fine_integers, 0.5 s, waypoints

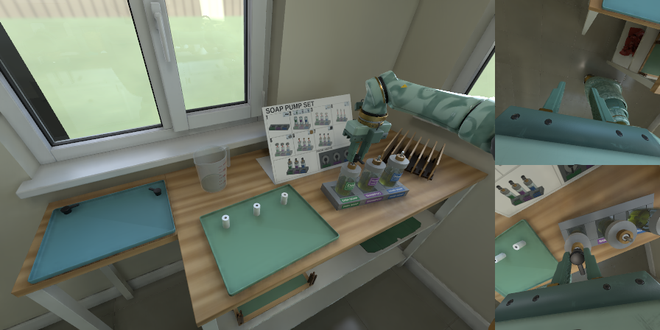R 513 -565 183, 2 -1 -100, -23 -97 0, 24. L 401 403 227, 1 0 -100, -1 -100 0, 46. Base. Head -24 37. Camera 166 -35 554, 73 -33 -60, -41 -91 0
51279,-56523,18333,31132,-3693,284,2418,40058,40341,22676,-31368,84,-84,4587,0,0,0,-4209,6477

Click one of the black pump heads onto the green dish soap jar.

51199,-56556,16539,31178,-3757,231,0,40125,40275,22670,-31365,85,-73,4587,-5,6,1,-4196,6476
